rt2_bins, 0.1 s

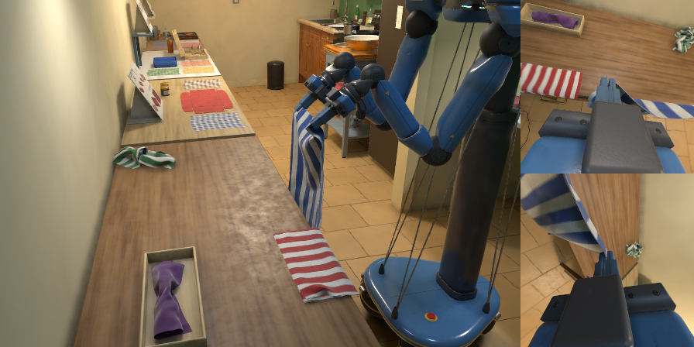R 568 -129 1091, 72 0 -69, 69 1 72, 2. L 580 95 1110, 80 1 -60, 1 -100 0, 3. Base. Camera 993 1323 1540, -17 -89 -42, -98 20 -2

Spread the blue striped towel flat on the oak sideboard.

0 129 128 117 129 137 128 254 129 128 117 128 136 128 255 128 128 128
